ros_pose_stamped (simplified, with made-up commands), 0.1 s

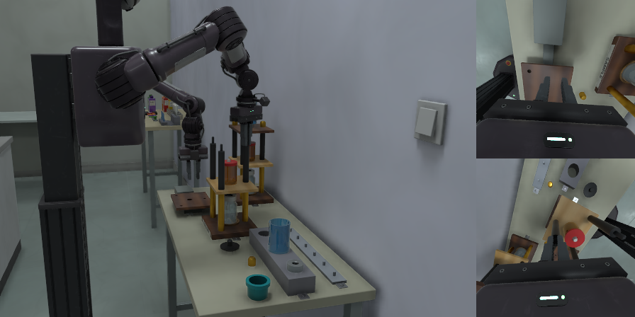R 472 57 305, 0 0 -100, -86 -50 0, 7. L 340 347 113, 1 0 -100, 100 1 1, 22. Base. Camera 56 -1367 602, 26 94 -23, 97 -26 1
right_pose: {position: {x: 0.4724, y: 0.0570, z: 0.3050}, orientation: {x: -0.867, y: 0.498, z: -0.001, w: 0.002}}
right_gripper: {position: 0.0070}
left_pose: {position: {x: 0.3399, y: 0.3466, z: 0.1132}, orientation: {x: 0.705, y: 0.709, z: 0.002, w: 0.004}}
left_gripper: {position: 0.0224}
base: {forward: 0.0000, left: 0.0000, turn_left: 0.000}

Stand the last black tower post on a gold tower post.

right_pose: {position: {x: 0.4719, y: 0.0562, z: 0.2865}, orientation: {x: -0.868, y: 0.497, z: 0.000, w: -0.001}}
right_gripper: {position: 0.0000}
left_pose: {position: {x: 0.3415, y: 0.3470, z: 0.1126}, orientation: {x: 0.705, y: 0.709, z: 0.001, w: 0.003}}
base: {forward: -0.0001, left: -0.0001, turn_left: 0.000}
